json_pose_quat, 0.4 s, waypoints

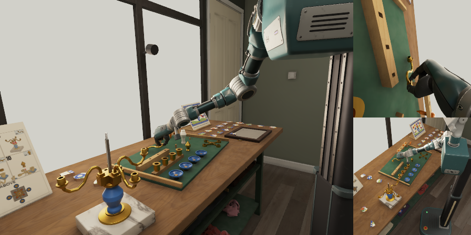R 532 -440 54, 14 -55 -83, 98 17 5, 3, tips 13 33 124, 16 57 126, 6 45 64, -10 42 57, -22 41 52. Base. Camera 248 553 399, 19 -96 -19, -98 -18 -4
{"arm": {"position": [0.532, -0.440, 0.054], "rotation": [0.241, 0.621, 0.726, -0.170], "gripper": 0.003, "thumb": [0.013, 0.033, 0.124], "index": [0.016, 0.057, 0.126], "middle": [0.006, 0.045, 0.064], "ring": [-0.010, 0.042, 0.057], "little": [-0.022, 0.041, 0.052]}, "base": [0.000, 0.000, 0.000]}

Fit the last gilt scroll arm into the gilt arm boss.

{"arm": {"position": [0.529, -0.434, 0.069], "rotation": [0.123, 0.682, 0.714, -0.098], "gripper": 0.000, "thumb": [0.016, 0.044, 0.121], "index": [0.018, 0.044, 0.121], "ring": [-0.010, 0.043, 0.056], "little": [-0.022, 0.041, 0.051]}}
